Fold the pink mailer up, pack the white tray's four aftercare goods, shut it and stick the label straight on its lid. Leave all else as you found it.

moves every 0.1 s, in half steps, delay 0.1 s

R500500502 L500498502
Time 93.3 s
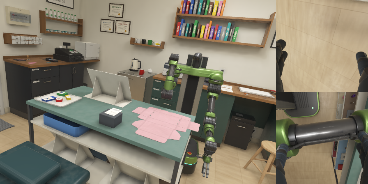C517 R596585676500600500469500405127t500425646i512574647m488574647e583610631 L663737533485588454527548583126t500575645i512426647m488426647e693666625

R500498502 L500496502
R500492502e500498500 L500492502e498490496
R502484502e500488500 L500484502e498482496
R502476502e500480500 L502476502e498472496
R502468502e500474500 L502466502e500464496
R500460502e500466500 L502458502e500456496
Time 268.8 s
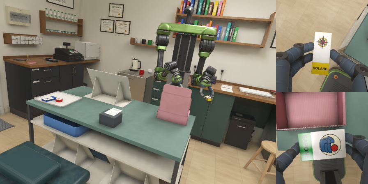C517 R593598601489595471406499533075t500455645i512546647m488546646e567585700 L664597596522585453403523496025t500521645i512478646m488478647e669587700

B506537498
B505533498
B504529499
B504524499
B504520499
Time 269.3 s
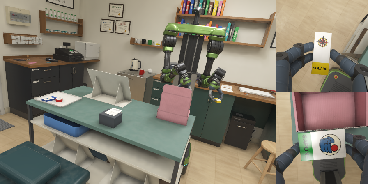C517 R608598593489595471406499534075t500455645i512546647m488546646e584585691 L679597588522585453403523496025t500521645i512478646m488478647e685587691

B502515499
B501510499
B501505500
hold
hold
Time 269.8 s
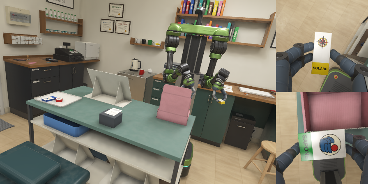C517 R613598590489595471406499534075t500455645i512546647m488546646e590585688 L684597585522585453403523496025t500521645i512478646m488478647e692587688

R498498502
hold
hold
R479524473
R457548444500502500500
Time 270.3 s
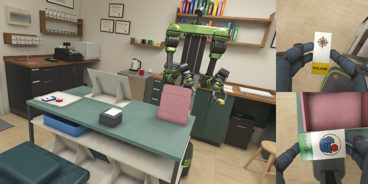C517 R613598590489595471406499534075t500455645i512546647m488546646e590585688 L684597585522585453403523496025t500521645i512478646m488478647e692587688

R436570418
R433570414
R449552439498502500500
hold
R490506491
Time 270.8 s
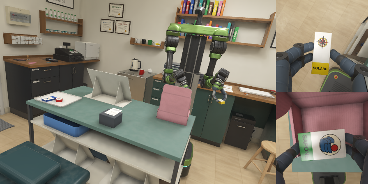C517 R602610576489595472406499535075t500455645i512546647m488546646e588583680 L683597585522585453403523496025t500521645i512478646m488478647e692587688

hold
hold
hold
hold
R500500502
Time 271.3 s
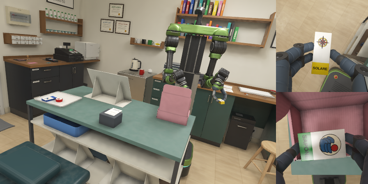C517 R601611575489595471406500535075t500455645i512546647m488546646e588583680 L684597585522585453403523496025t500521645i512478646m488478647e692587688

R500500502
hold
R500498502
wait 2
R498544504
R498588506
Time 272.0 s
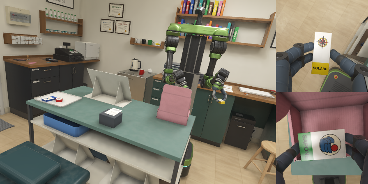C517 R601611575489595471406500535075t500455645i512546647m488546646e588583680 L684597585522585453403523496025t500521645i512478646m488478647e692587688

R498626508
R500626506
R500604506
R500572504
R500538502
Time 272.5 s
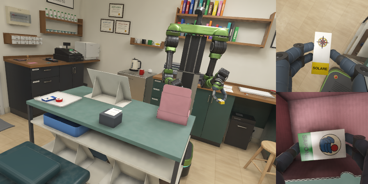C517 R601632575489595471406499535075t500455645i512546647m488546646e588584684 L684597585522585453403523496025t500521645i512478646m488478647e692587688

R500516502
hold
hold
Rt500512500i500489499m500489499 L463508488508502506500t500489497i500509497m500511496
Rt500504500i500496500m500496500 L423520472515504513500t500484494i500513495m500515494
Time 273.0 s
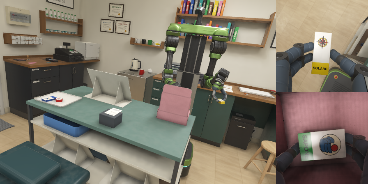C517 R601637575489595471406500535075t500455645i512546647m488546646e588585684 L684597585522585453403523496025t500521645i512478646m488478647e692587688

R500500502t500499500i500501500m500501500 L392528456523506517500i500514495
Rt500498500i500503500m500503500 L382530451525506519500t500482493i500515495m500516494
Rt500498500i500504500m500504500 L380528451527508520500t500479491i500517494m500518493
R500492502t500497500i500504500m500505500 L378528453527510520500t500477490i500519493m500520492
R500454502t500493500i500505500m500508500 L378526455525510519500t500476490m500521492
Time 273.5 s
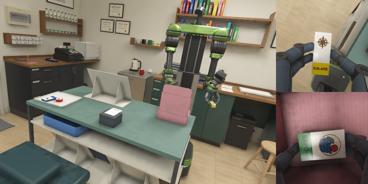C517 R601637575488595471406499535081t500451645i512549647m488549646e588585684 L662603576510594467401511503024t500520645i512479646m488479646e691588672

R500408504t500494500m500505500 L376526457525512519500
R503374512t500497500i500502500m500502500 L376524463523514517500
R507368524498500500500 L373522471519516517500
R512382543496500502500m500499500 L373520487513516515500
R511400557496498502500 L370516501507516512500
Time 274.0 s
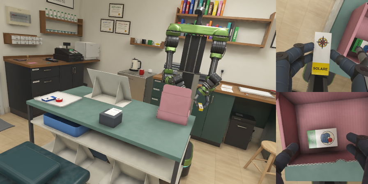C517 R602618577489595470406500535091t500446645i512553647m488554646e588585684 L636609568496598483401499513024t500520645i512479646m488479646e684586653

R491422564496500504500 L369508513501516510500
R461442560 L369500521494514508500
R425458552500504506500 L367492519486514507500
R395470544502504506500 L367488515478514507500
R376478539502506508500 L365488507472516504500
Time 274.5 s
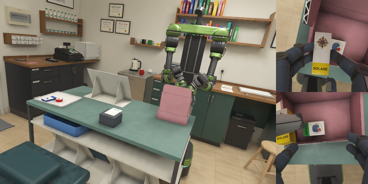C517 R595604589486594468407499536091t500446645i512553647m488554646e587586691 L609610570489598481403494523024t500520645i512479646m488479646e676583647

R366484535504506508500 L368494501468516504500
R362488530504508508500 L368504493466514502500
R360492528505510510500 L376512489468514500500
R362490530505518514500 L412510491476510501500
R364488533507526518500 L452506495
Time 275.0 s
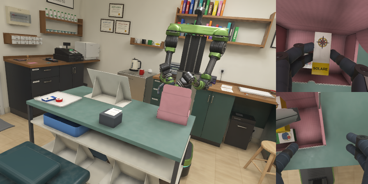C517 R567601595480593471409493540091t500446645i512553647m488554646e583587693 L582610569485592463406499534024t500520645i512479646m488479646e666580645

R366486535507534522500
R376486533507536524500 Lt500481493i500515495m500517494
R412490525505526518500 Lt500484494i500514496m500515495
R453494515
R484496507502506506500 Lt500483494
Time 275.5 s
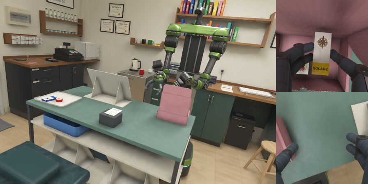C517 R543599601463591480420480557091t500446645i512553647m488554646e580586692 L578611568484590459407500536024t500520645i512479646m488479646e663579645

hold
hold
hold
R504498500500500500500
hold
L504498500
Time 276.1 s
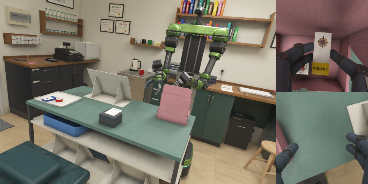C517 R541599602461590482422478558091t500446645i512553647m488554646e580586692 L578611568484590459407500536024t500520645i512479646m488479646e663579645

hold
hold
hold
hold
L504544504
L506588504
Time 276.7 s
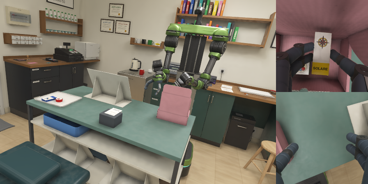C517 R541599602461590482422478558091t500446645i512553647m488554646e579586692 L579611568484590459407500536024t500520645i512479646m488479646e663579645

L508626504
L506628502t500482493i500515495m500516494
L504604502t500479492i500517494m500518493
L502572502t500477490i500519493m500520492
L502538502t500476490i500520493m500521492
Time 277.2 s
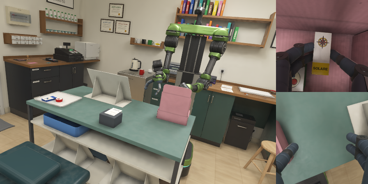C517 R541599602461590482422478558091t500446645i512553647m488554646e579586692 L579633568484590459407500536024t500520645i512479646m488479646e665581646

Lt500478491i500518493m500519493
Lt500483494i500514495m500515495
hold
hold
R493464510490496495500 Lt500491497i500507498m500508498
R483428517480490493500 Lt500499500i500501500m500501500
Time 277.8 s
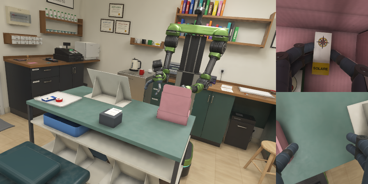C517 R541599602461590482422478558091t500446645i512553647m488554646e579586692 L579637568484590459407500536024t500521645i512479646m488479646e665581646

R477398525473486488500 Lt500501500i500499500m500498500
R474390529471484488500 L502492502t500502500i500497500m500497500
R474388529469484488500 L502458502t500503499i500496500m500496500
R474388529469484488500 L502416502t500506499i500494500m500494500
R476388529468484490500 L504388506t500505500i500496500m500496500
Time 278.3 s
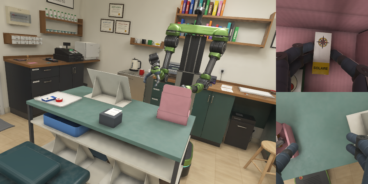C517 R537581605470588463416493553091t500446645i512553647m488554646e576586692 L579635569484590459407500536031t500524645i512476646m488476646e665581647

R476394529470484490500 L509386519
R485424521480488493500 L519404549504498498500m500499500
R491458514 L532424580508500496500t500501500
L540438602512500495500
L542446604512500495500
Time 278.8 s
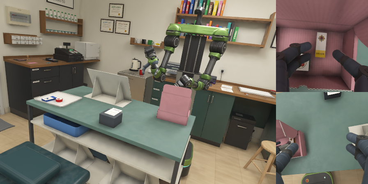C517 R533563610480581446411508545091t500446645i512553647m488554646e568584689 L581615575485591461406500535039t500529645i512472646m488472646e667582649

L532462578
R504498500 L518480545
hold
hold
L502500500
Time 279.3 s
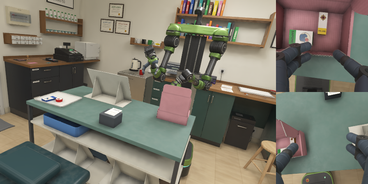C517 R533562610480581446411508545091t500446645i512553647m488554646e567584689 L587608589487593465406500535040t500529645i512472646m488472646e672585656

hold
hold
hold
R506498502
R506498502
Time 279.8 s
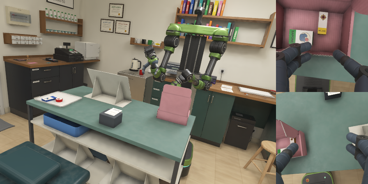C517 R533562610480581446411508545091t500446645i512553647m488554646e567584689 L587608589487593466406500535040t500529645i512472646m488472646e672585656

hold
hold
L528468494
L553438485498500502500
L575412476496498502500
